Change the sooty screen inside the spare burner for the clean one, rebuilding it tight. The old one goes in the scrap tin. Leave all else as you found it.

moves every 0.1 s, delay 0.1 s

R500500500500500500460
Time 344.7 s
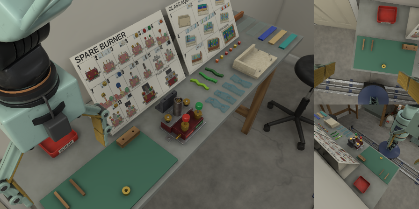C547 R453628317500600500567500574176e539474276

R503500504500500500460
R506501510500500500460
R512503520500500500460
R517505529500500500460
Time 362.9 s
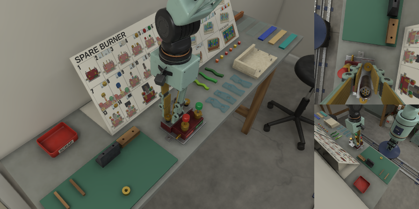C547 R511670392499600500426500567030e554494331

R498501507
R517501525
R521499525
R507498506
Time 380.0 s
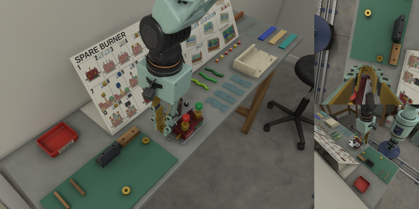C547 R504665373501600501423500564023e552486318

R491538486499501501500
R496530494499502501500
R499520498500502501500
R501512500500502501500
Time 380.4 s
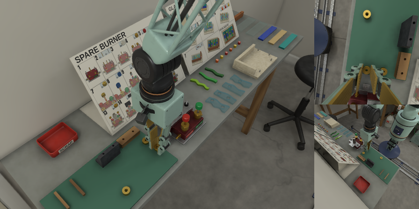C547 R501680368501600500424501565023e543494322

R500507500500502501511
R500503500
R500501500
hold
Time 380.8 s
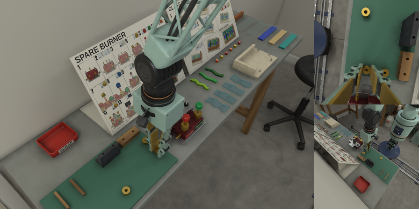C547 R501682368500600500426500567023e542496324

hold
hold
hold
hold
hold
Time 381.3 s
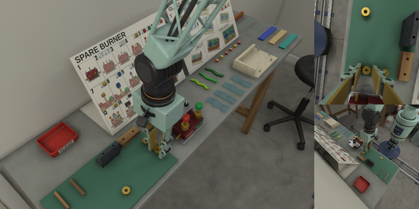C547 R501682368500600500426500567034e541496324

hold
R501488502
R502476505500501500500
R504472510500507500500
R505477514500514500491
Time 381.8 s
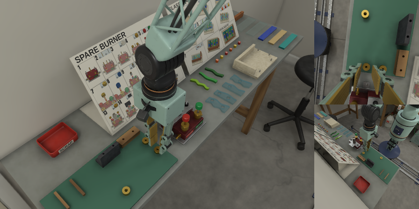C547 R502676369500600500427500568034e544493322

R506480519500517500500
R508481521500518500500
R508485523500518499500
R509488524500517499500
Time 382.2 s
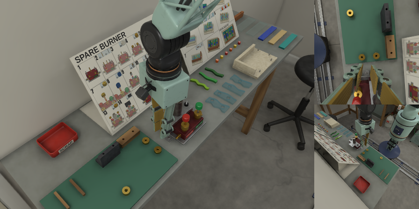C547 R505667378499600500447500585025e550489321

R509491526500517500500
R509496526500516500500
R509504524500510500500
R507512519
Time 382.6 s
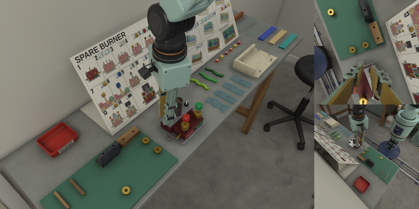C547 R508664389499600499469501595025e554490326

R504517512
R501517503
R500513499
R500508500
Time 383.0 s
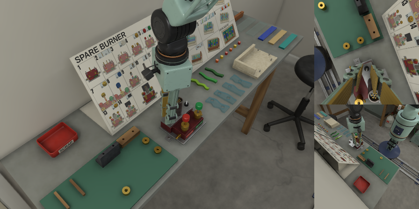C547 R510671393500600499469501595025e554495332

R500503500
hold
hold
R500500500501500500475
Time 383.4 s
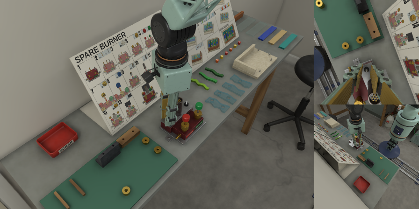C547 R510672393500600500469500595025e553496332

hold
hold
hold
hold
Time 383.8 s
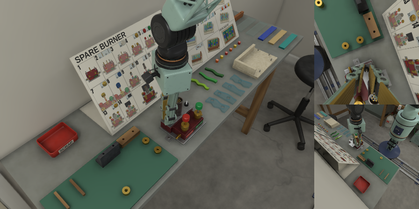C547 R510672393500600500469500595015e553496332

hold
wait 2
R500494500
R500487500
R500476499
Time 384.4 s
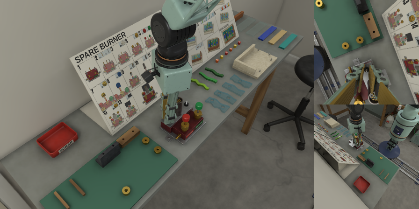C547 R510671393500600500469499595014e553495332

R499472498499501499500
R494478490499502499500
R488491481499502499500
R481509472
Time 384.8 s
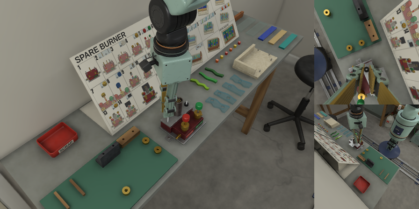C547 R508661390500600500471500596014e556489326

R477521467500501500500
R476528464500502500500
R477529464499502501500
R478527468
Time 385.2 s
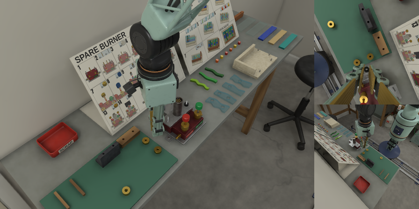C547 R499670375501600501474499596014e547491321

R482524472499501501500
R488519481499502501500
R494515490
R498511497499502501500
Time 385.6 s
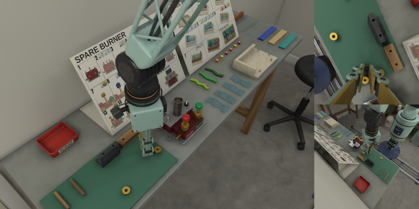C547 R492680365501600501476500597014e537496319

R500507500500502501511
R500504501
R500501500
R500500500
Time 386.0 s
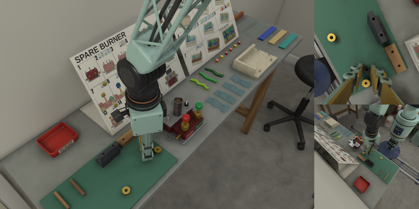C547 R492682365500600500478500597026e536498320

hold
hold
hold
R502488502
R505476506500499500500
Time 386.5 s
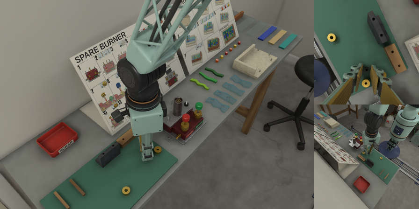C547 R492682365500600500478500597026e536498320

R513468517
R521467529499499500500
R527467534499498500500
R528467535
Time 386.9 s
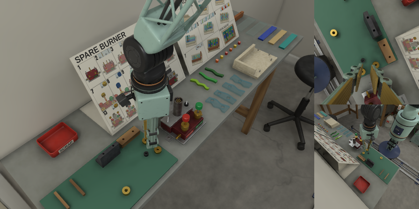C547 R497670372500600500476500597026e545491319

R528470537500499499500
R529472538500499499500
R529474539500499499500
R530477539
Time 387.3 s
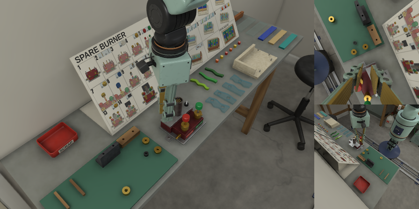C547 R509656388499600500474500597026e558486322

R531484541501499499500
R531493541501498499500
R526514536
R520534526501499498500
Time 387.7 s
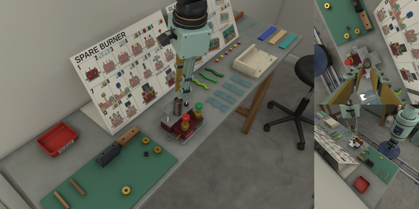C547 R522649405499600499472500596026e567486329

R510544513
R503542503502499499500
R500532499502498500500
R500523500
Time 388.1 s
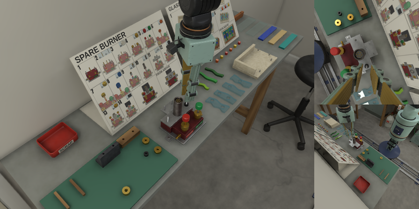C547 R527665412500600498471501596026e566496340

R500514500
R499509500
R499504499
hold
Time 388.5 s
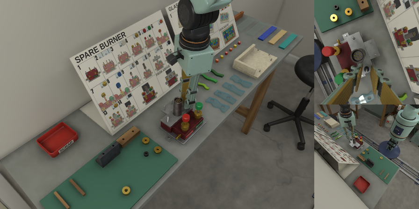C547 R527672412500600499469501595026e564499343

R500500500
R500500500500500500475
hold
hold
